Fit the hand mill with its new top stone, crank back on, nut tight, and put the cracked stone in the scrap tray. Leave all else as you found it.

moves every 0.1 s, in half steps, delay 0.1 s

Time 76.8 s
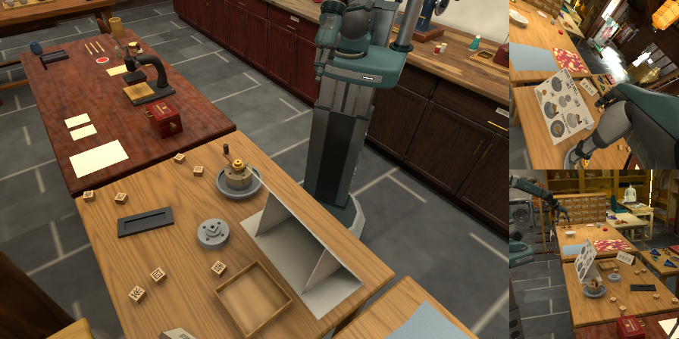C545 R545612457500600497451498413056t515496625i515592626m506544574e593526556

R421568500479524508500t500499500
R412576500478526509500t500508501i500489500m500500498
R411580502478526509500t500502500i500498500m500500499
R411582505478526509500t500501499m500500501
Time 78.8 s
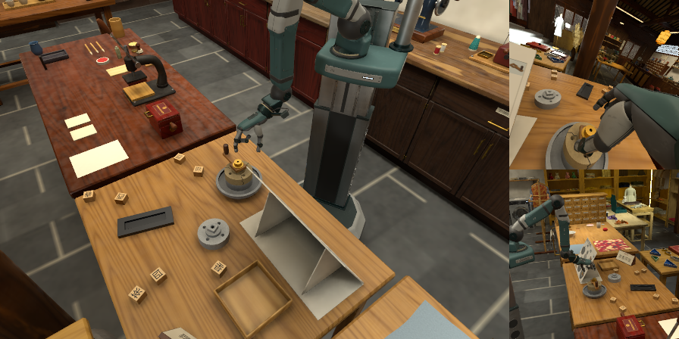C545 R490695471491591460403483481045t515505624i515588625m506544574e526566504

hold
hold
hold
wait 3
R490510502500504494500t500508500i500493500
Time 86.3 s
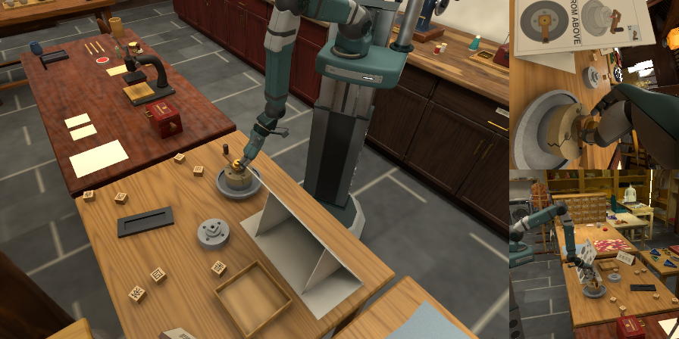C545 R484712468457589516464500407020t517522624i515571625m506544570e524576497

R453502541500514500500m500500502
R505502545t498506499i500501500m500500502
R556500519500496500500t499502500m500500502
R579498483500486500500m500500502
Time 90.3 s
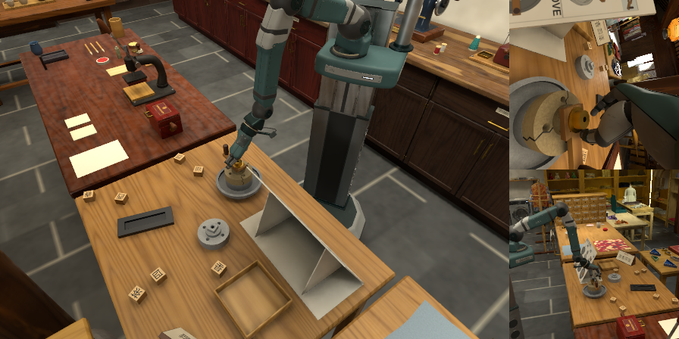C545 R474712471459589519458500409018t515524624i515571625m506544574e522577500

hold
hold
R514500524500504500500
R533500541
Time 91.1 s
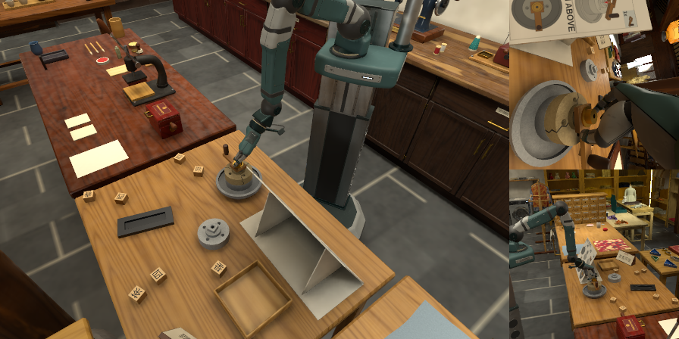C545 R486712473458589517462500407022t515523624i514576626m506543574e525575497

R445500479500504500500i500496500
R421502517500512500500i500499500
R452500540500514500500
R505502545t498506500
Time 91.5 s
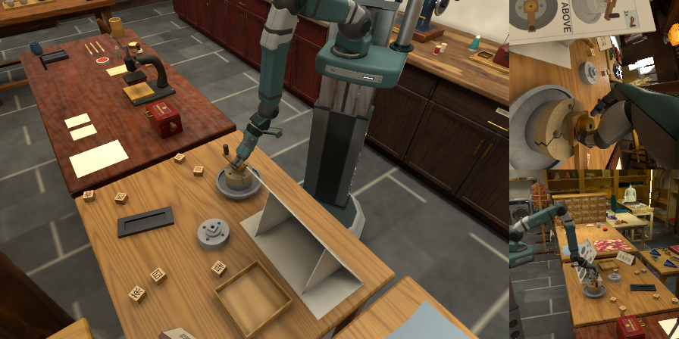C545 R476711472458589519459500409022t515520624i515570625m506543574e522577501

R559500519499496501500t500502500
R579498483499486501500
R548502457501486499500t500499500
R498500452501492499500i501491499
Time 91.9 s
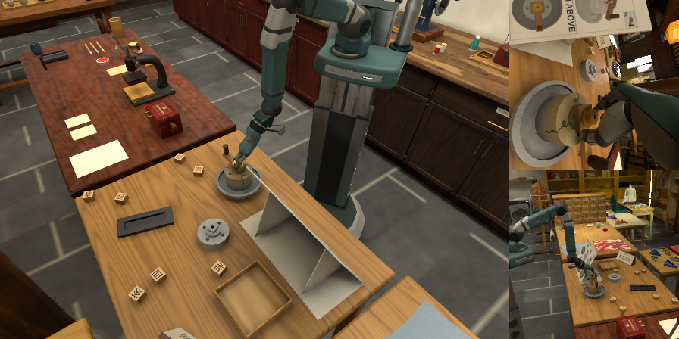C545 R486712473458589517462500407021t515523624i514575626m506543574e525575497

R445500479500504500500
R424500517500512500500i500499500
R453500541499514501500
R505502545t499506499
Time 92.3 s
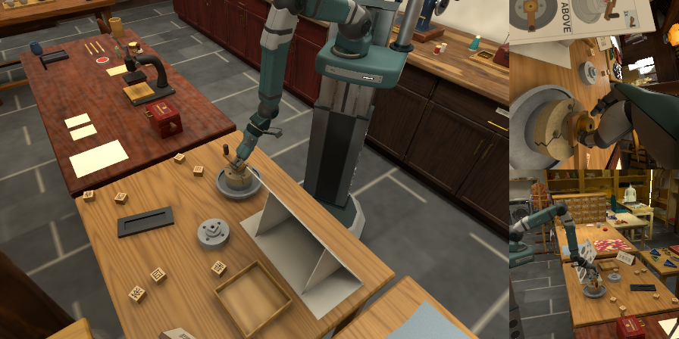C545 R476711472459589519459500409022t515520625i515570625m506543574e522577501

R557500518500496500500t500502500
R579498483500486500500
R548502457501486499500
R498500452i502491499
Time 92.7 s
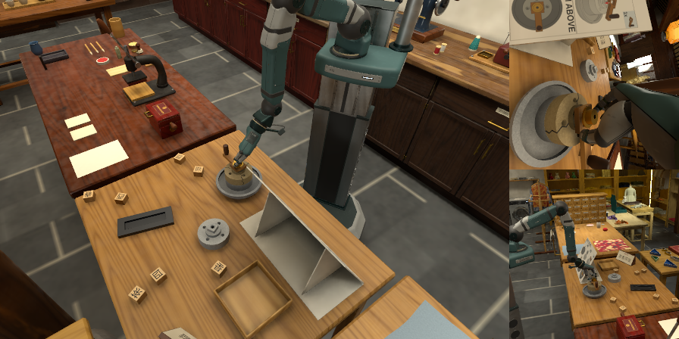C545 R486711473458589517462500407021t515523624i514575626m506543574e525575497

R444500478500504500500
R424500517500512500500i500499500
R453500541500514500500i499501500
R505502545t499506499
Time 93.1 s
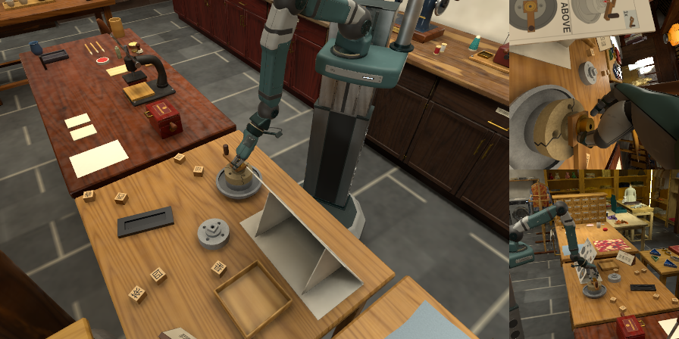C545 R476711472459589519459500409022t515520625i515570625m506543574e522576501

R557500518499496501500t500502499
R579498483499486501500
R548502457500486500500t500499500
R498500452501492499500i502491500
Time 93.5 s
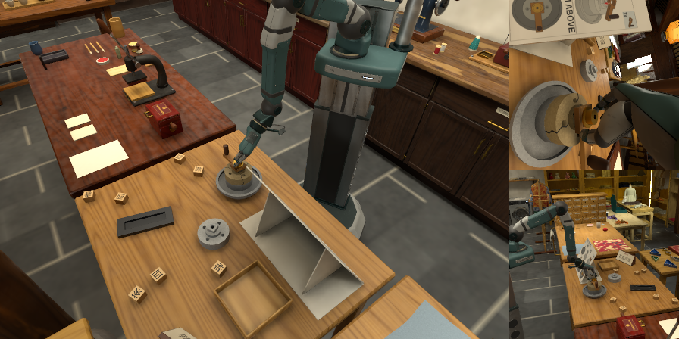C545 R486711473458589517462500407021t515524624i514575625m506543574e525575497

R444500478500504500500
R423500516500512500500i500499500
R452500543500514500500t499504500
R503502547500508500500t499507500
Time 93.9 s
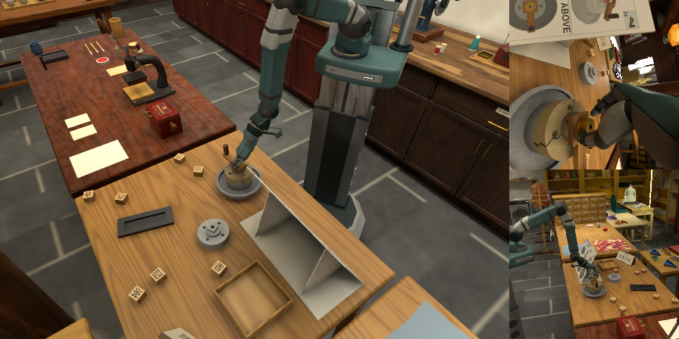C545 R476711472459589519459500409022t516520624i515570626m506543574e522576501

R557500518499496501500t500502500
R579498483499486501500
R548502457501486499500
R498500452501492499500i502491499
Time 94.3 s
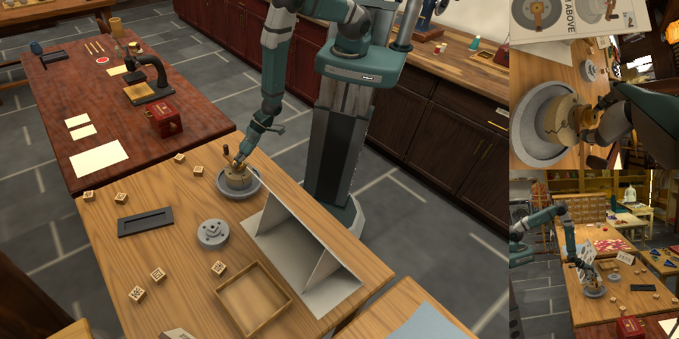C545 R486711473458589517462500407021t515523624i514575626m506543574e525575497

R445500479500504500500
R424500517500512500500i500499500
R453502541500514500500
R502502545t498506499
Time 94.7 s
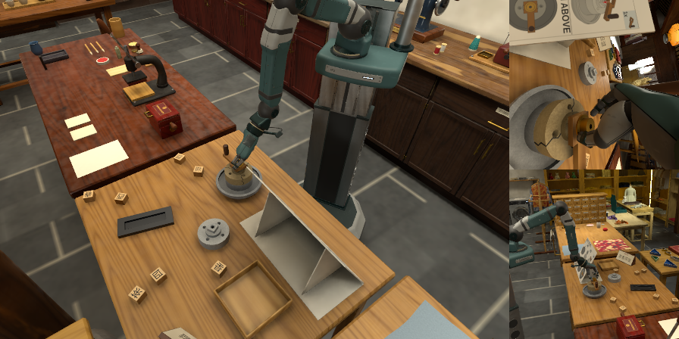C545 R476711472459589519459500409022t516520625i515570625m506543574e522576501

R556500519499496501500t499502500
R579498483499486501500
R549502456501486499500
R500500450501492499500i502491499
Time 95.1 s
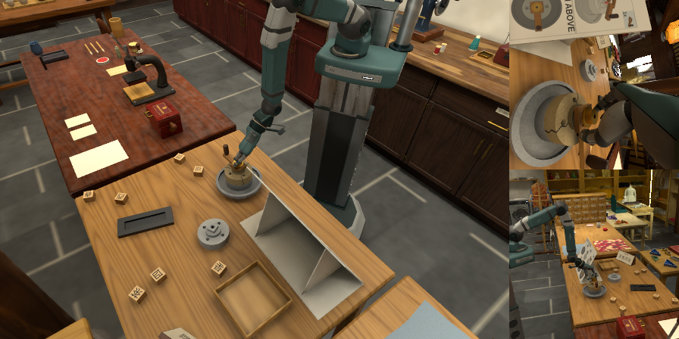C545 R486711473458589517462500407021t515523624i514575626m506543574e525575497

R445500479500504500500
R424500517500512500500i500499500
R453502541499514501500
R505502545t499506499
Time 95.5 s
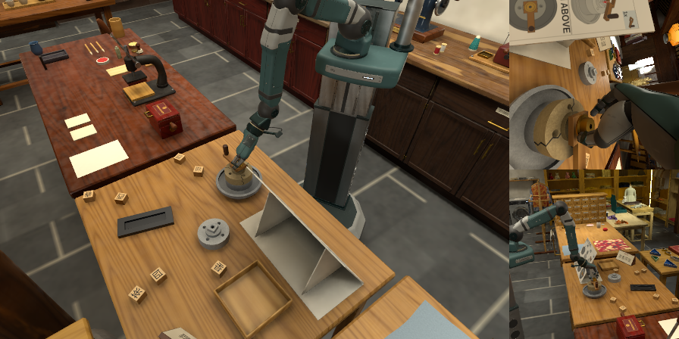C545 R476711472459589519459500409021t515521625i515570625m506543574e522576501

R556500519500496500500t500501500
R577498482500486500500
R548502457501486499500
R498500452i502491499
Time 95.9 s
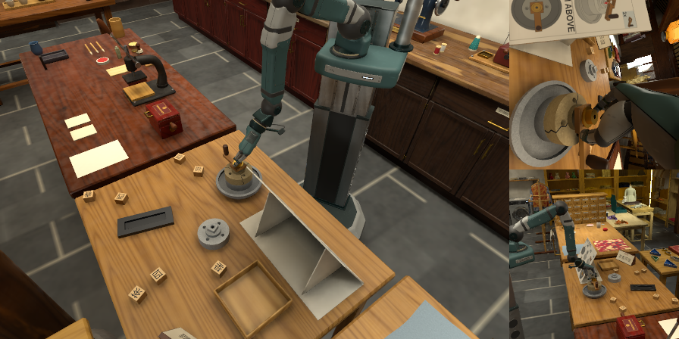C545 R486711473458589517462500407021t515523625i514575626m506543574e525575497

R445500479500504500500
R424500517500512500500i500499500
R453500541500514500500i499501500
R505502545t500506499
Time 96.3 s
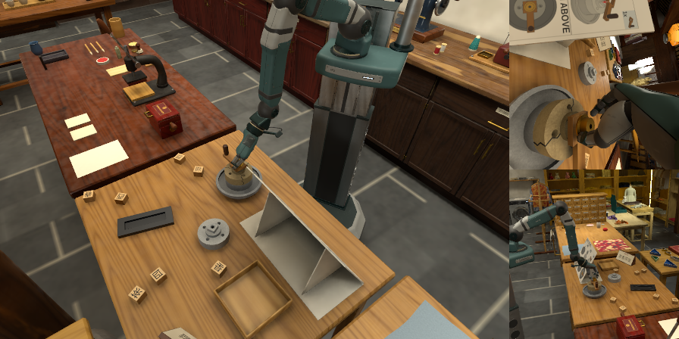C545 R476711472459589519459500409021t515520625i516570625m506543574e522576501

R557500518499496501500t500502499
R579498483499486501500
R548502457500486500500t500499500i501496500
R495502452501492499500i502491499
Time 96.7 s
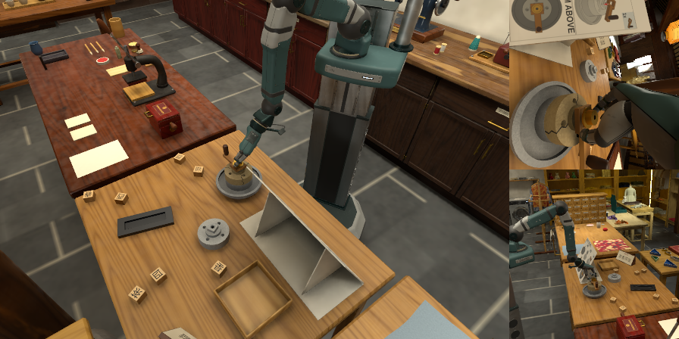C545 R487711473458589517462500407021t515523624i514575626m506543574e525575497

R443500479500504500500i501497500
R424498517500512500500i500499500
R453500541500514500500i500501500
R505502545500508500500t499506500
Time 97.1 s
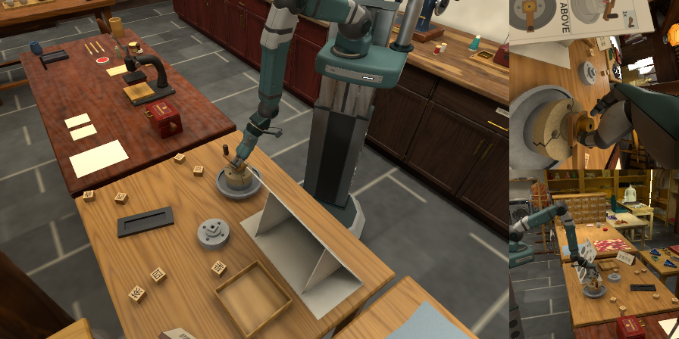C545 R476711471458589519459500409022t515520624i515570625m506543574e522576501

R557500520500496500500t500502500
R579498483499486501500
R548502457500486500500
R495502452i500491499
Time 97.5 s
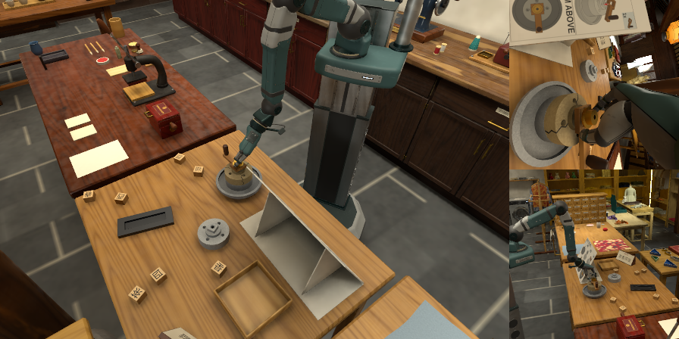C545 R487711473458589517462500407021t515523624i515574626m506543574e525575497

R443500479500504500500i500497500
R421500514500512500500i500499500
R440500518500510500500
R473502505t499506499
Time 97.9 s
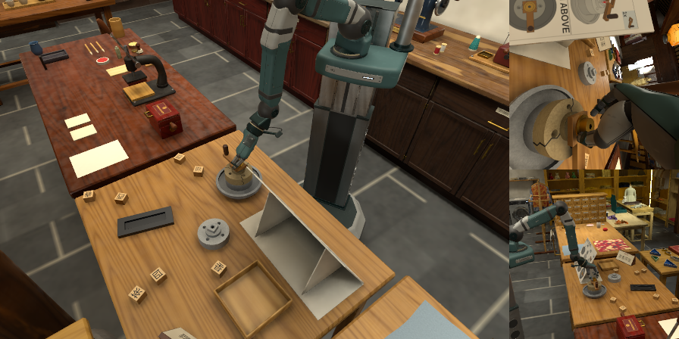C545 R476711471458589519459500409022t516520625i515570625m506543574e522577500

Rt500502500
hold
hold
hold
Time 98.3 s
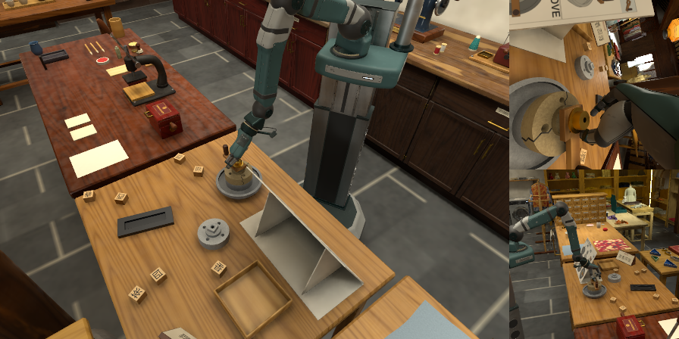C545 R474711471459589519459500409019t515523624i515570625m506543574e522577500

Rt500499500
R500500500
hold
hold
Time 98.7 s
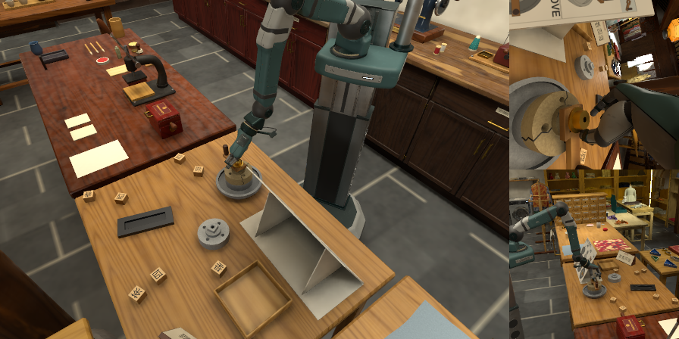C545 R474711471459589519459500409019t515523624i515570625m506543574e522577500

R512500525500504500500
R531500543
R562500519500496500500
R576500480500486500500
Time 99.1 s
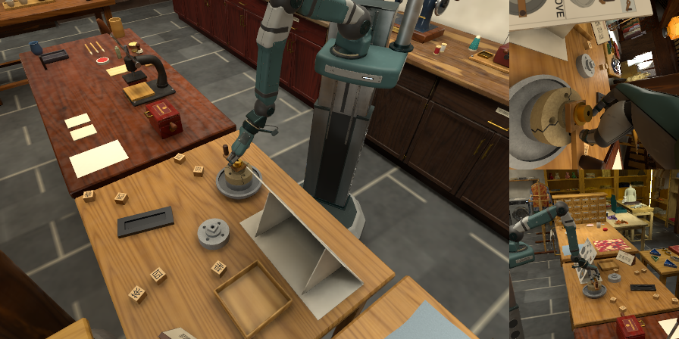C545 R479711476459589520457500410020t515522624i515571625m506543574e522575501

R548502454501486499500
R498500452500492500500i501492499
R444500481500504500500
R423500518500512500500i500499500
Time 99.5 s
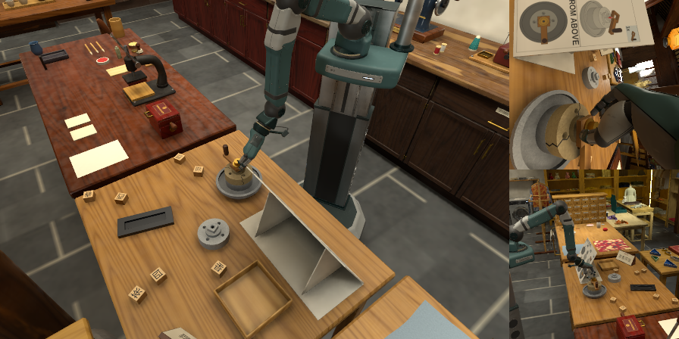C545 R484711468457589516464500407020t515522625i515571625m506543574e524576498

R453500541500514500500t499504499i500501500
R507502545500508500500t499505499
R557498518500496500500t500502500
R577498482499486501500
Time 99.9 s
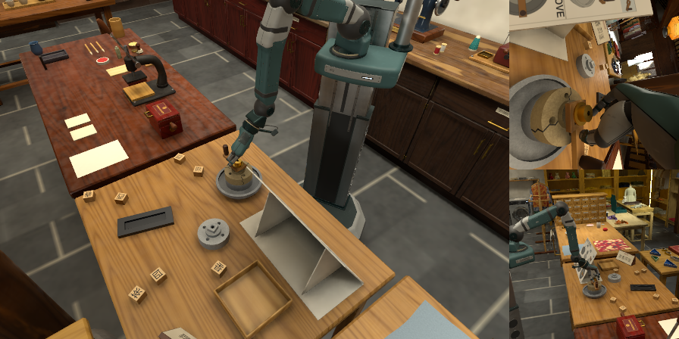C545 R479711476459589520457500410020t515523624i515571625m506543574e522575501

R547502459500486500500i500496500
R495502452i501492500
R444500478500504500500i500497500
R424500517500512500500i500499500
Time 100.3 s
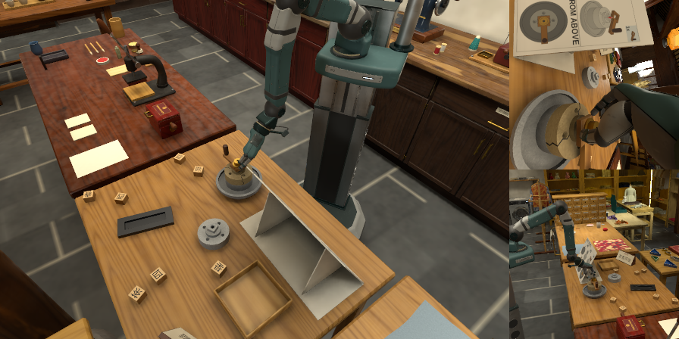C545 R484711468457589516464500407021t515521625i515571626m506543574e524576498

R452500543500514500500
R503502547t499506499
R557498518500496500500t500501500
R579498483499486501500
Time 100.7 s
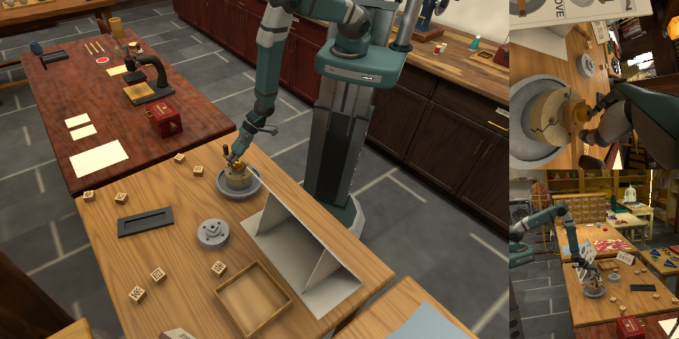C545 R478711476459589520457500410019t515523624i515571626m506543574e522575501

R548502457500486500500
R495502452i501492499
R443500479500504500500
R424500517500512500500i500499500
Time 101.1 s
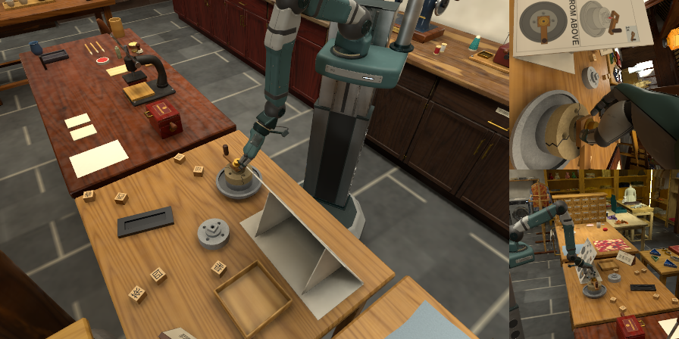C545 R484711468457589516464500407021t516522625i515571625m506543574e524576498

R453500541500514500500
R505502545t499506499i500501500
R556498519500496500500t499502500
R579496483499486501500
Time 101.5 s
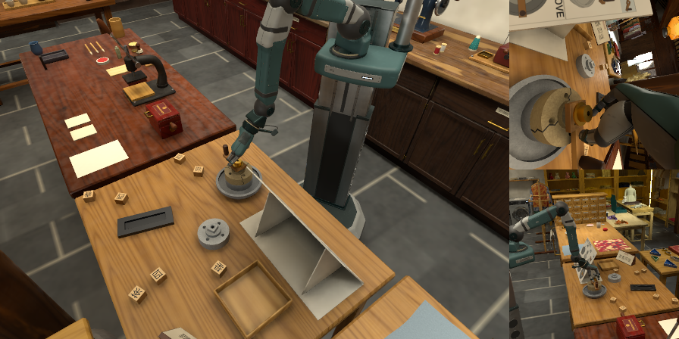C545 R478711476459589520457500410019t515523624i515571625m506543574e522575501

R548502457500486500500
R498502452i501492499
R462500476500500500500i500497500
R456500506500506500500i500499500
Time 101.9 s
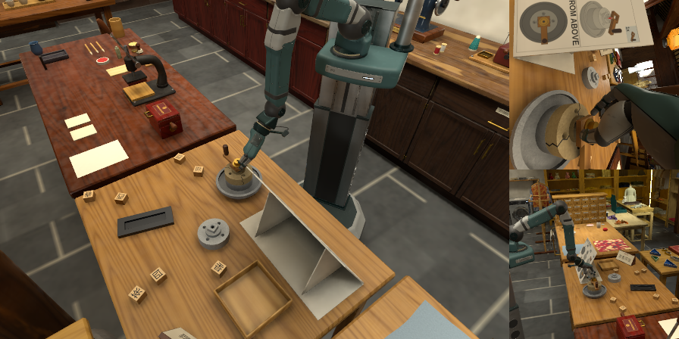C545 R484711468457589516464500407019t515523625i515571625m506543574e525575497

R469500512500506500500
Rt499504499
R496500499t500505499
hold
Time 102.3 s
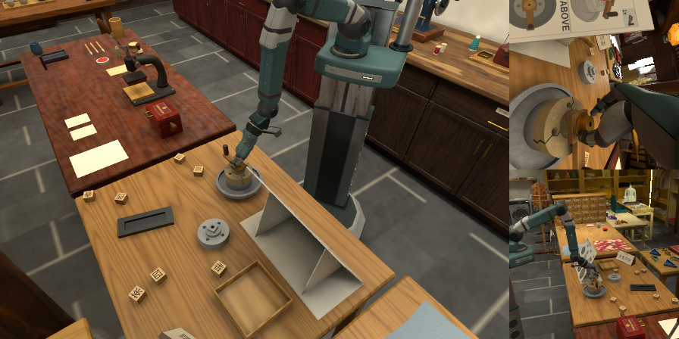C545 R479711470458589518461501408023t514519625i515571625m506543574e523576499

R500498500t501507499
R504498504
R510498510t501507499
hold
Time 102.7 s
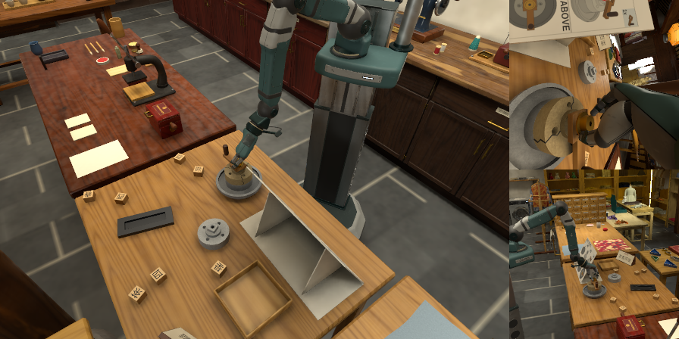C545 R480711471458589518461500408020t515522624i515571625m506543574e523575499

R504500504t500505499
Rt500502499
R500500500t500499500i500495500
Rt500498501
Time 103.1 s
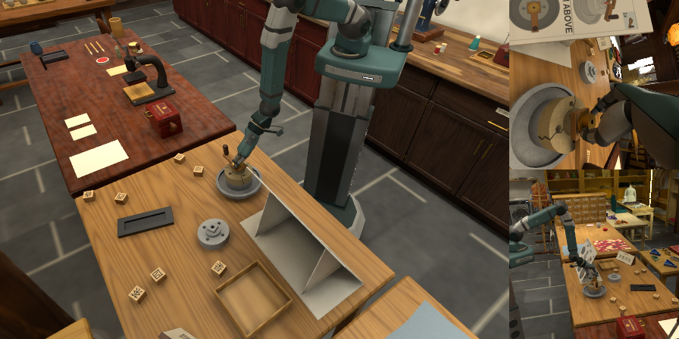C545 R481711472458589518461500408016t515526624i515570625m506543574e523575499

Rt500498501i500495500
Ri500499500
Rt500505499i500495499m500500499
Rt501511497i501491497m500500497
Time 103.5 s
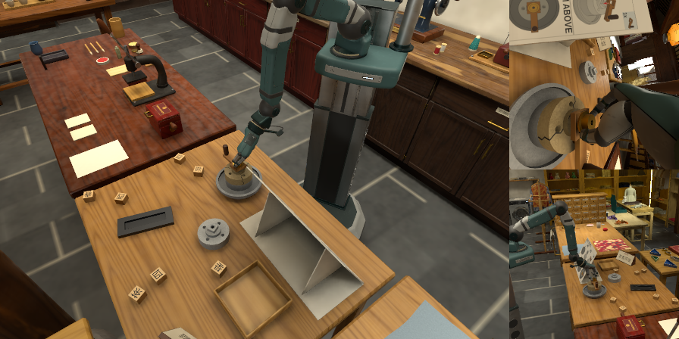C545 R481711472458589518461500408017t515523625i515567626m506543574e524575499

Rt501513497i502488496
Rm500500497
Rt501512498i502487497m500500497
Rm500500497
